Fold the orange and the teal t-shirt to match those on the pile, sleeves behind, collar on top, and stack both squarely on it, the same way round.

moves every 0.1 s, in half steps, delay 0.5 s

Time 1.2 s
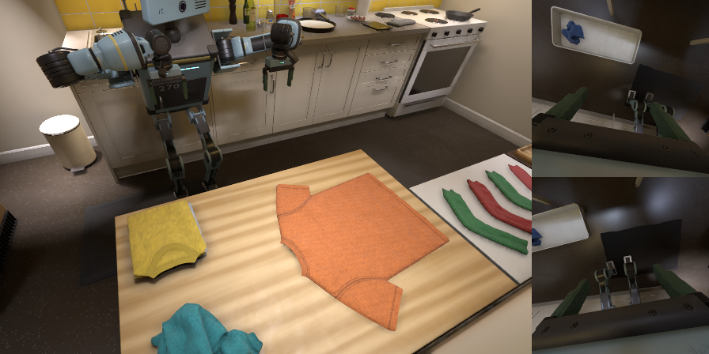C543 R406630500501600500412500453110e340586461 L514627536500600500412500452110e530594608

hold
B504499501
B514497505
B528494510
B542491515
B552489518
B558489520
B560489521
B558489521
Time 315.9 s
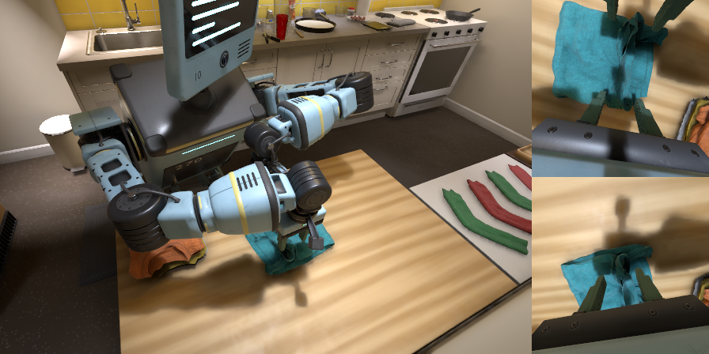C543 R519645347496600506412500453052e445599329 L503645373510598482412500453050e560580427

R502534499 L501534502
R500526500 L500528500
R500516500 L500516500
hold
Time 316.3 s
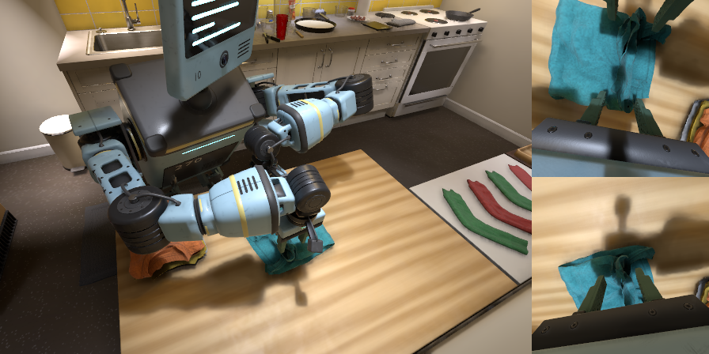C543 R519648348496600506412500453052e445600329 L503648373510598482412500453050e560582426

hold
hold
hold
hold
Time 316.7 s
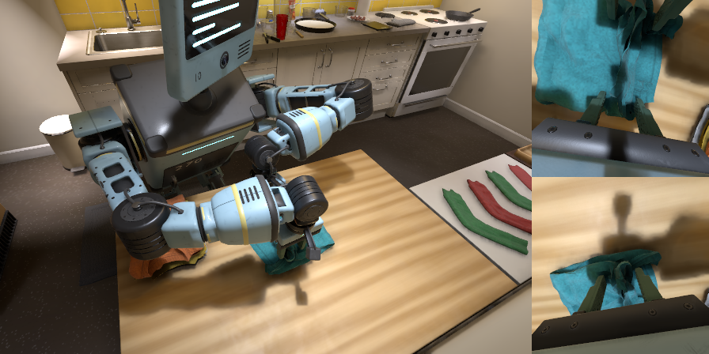C543 R519654347496600506412500453052e445604328 L503655373510598482412500453050e561585425

R498500501500500500492 L500500500500500500490
L500500500500500500490
L500500500500500500490
hold
R500500500500500500490 L500500500500500500493
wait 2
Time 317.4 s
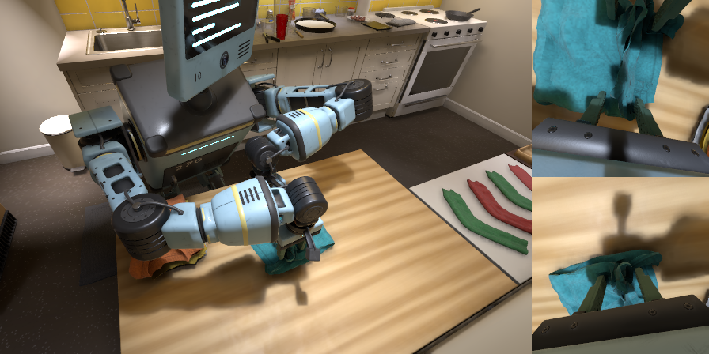C543 R519655348497600506412500453048e445604328 L503655373510598482412500453049e561585424

hold
R499500498500500500490 L497500499500500500490
R499500498500500500490 L497500499500500500490
R500500500500500500503 L500500500500500500504
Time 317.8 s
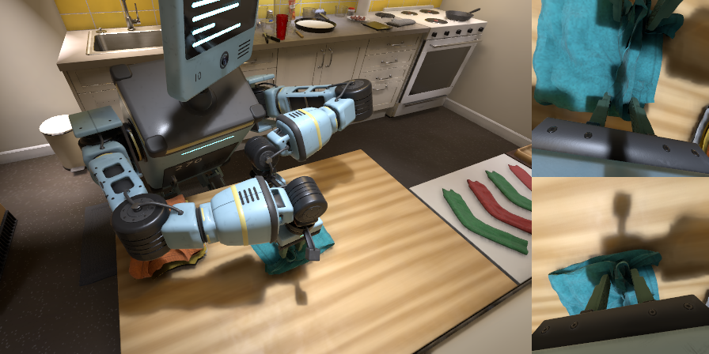C543 R519655348497600506412500453034e445604328 L503655373510598482412500453032e561585424

hold
R500500500500500500490 L500500500500500500490
R500500500500500500490 L500500500500500500490
L500500500500500500490
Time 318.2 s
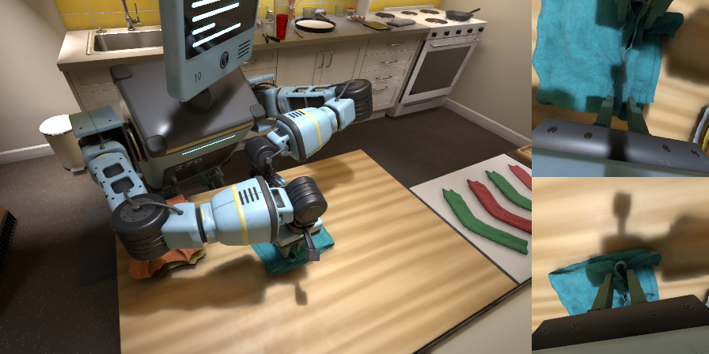C543 R519655347497600506412500453024e445604328 L503655373510598482412500453022e560585424

R500500500 L500500500500500500503
R500500500500500500495 L500500500500500500496
hold
R497500499
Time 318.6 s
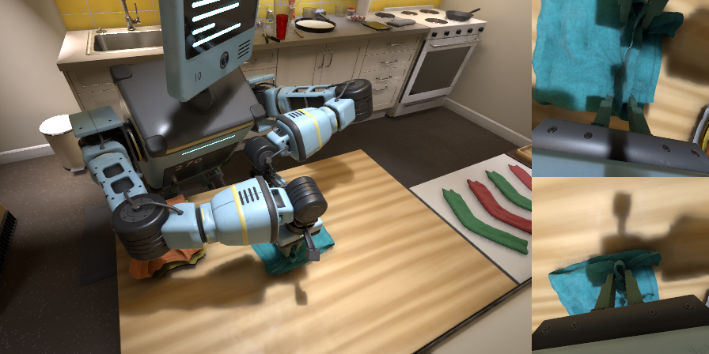C543 R519655347497600506412500453016e445604328 L503655373510598482412500453018e560585424

hold
hold
R500500500500500500494 L500500500500500500494
R500500500500500500494 L499500498500500500494
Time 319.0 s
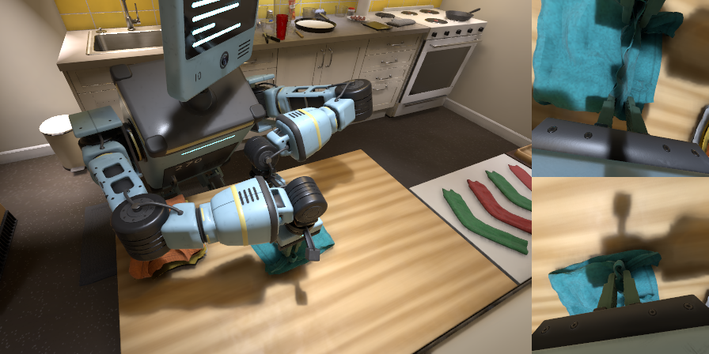C543 R519655347497600506412500453012e445604328 L503655373510598482412500453013e560585424

hold
L498502501
hold
R500500500500500500490 L500500500
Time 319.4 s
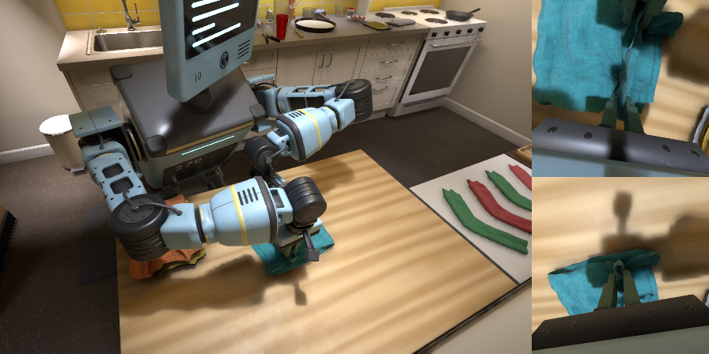C543 R518655347497600506412500453006e444604328 L503655373510598482412500453005e560585424

hold
hold
hold
hold
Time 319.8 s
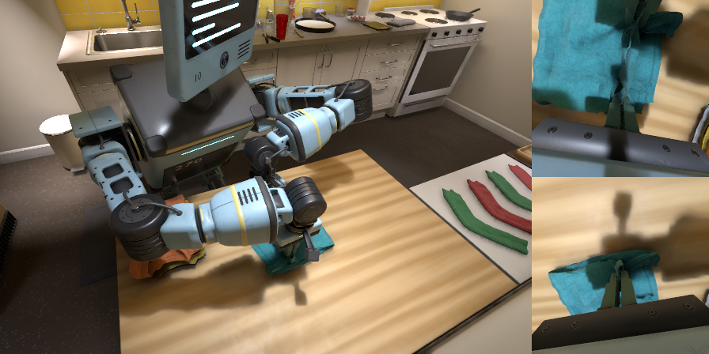C543 R518655347497600506412500453005e444604328 L503655373510598482412500453003e560585424

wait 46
R495498497503500495500 L496498499503498495500
R492496494507502489500 L492496496505498490500
R487496493510502484500 L489496493508496485500
R487498493509502482500 L489498493509496481500
R485498492510502480500 L487498493510496478500
R485496492512502477500 L487498493512494477500
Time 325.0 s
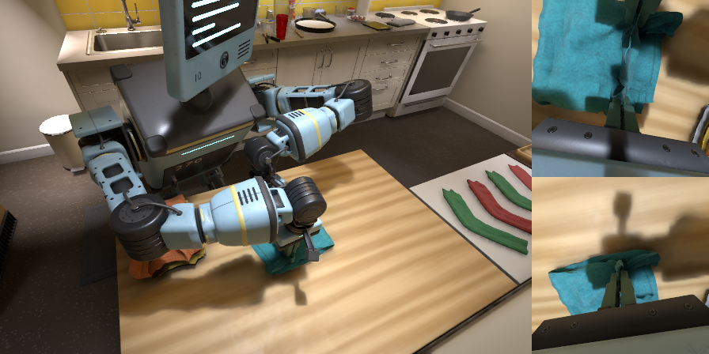C543 R518655347497600506412500453004e444604328 L503655373510598482412500453003e560585424

R482498491513502475500 L487500492514494477500
R483502493513502475500 L487500492514494477500e436486455
R485504492514502477500 L486502494513494475500
R487504493514500477500 L487506493511496475500
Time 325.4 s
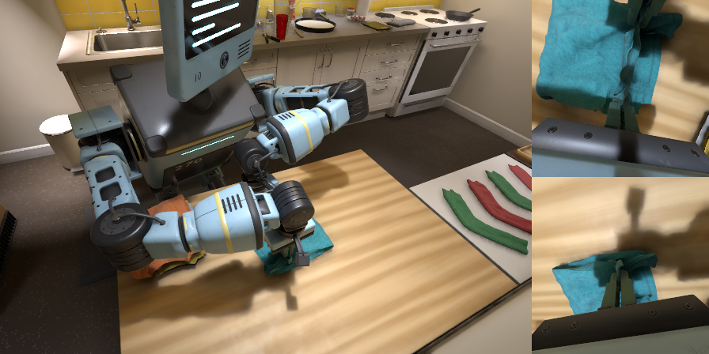C543 R516654346507599511412511454004e437606322 L501654372520597487414512451003e554582417

R487506493512500477500 L487508493510496480500
R487506493510502480500e450524489 L489508493509496482500
R490506495509502482500e455518491 L492508494508496485500
R492506496508502487500 L492506496507496487500
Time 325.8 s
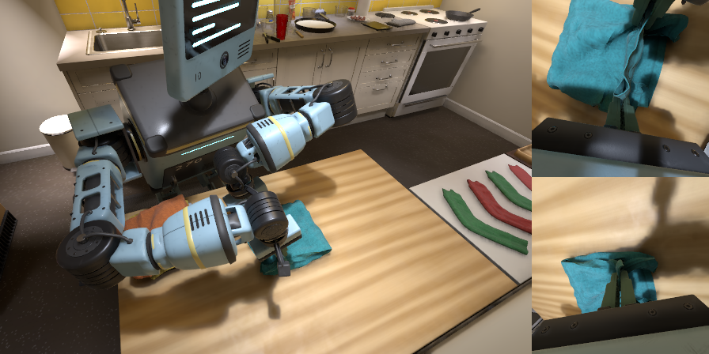C543 R513654344524595520415531457004e424612316 L498654370537593498419531449003e541579407

R497504497504502492500 L496504499504498492500
R500502500501500497500
R500500500
L500500500500500500500
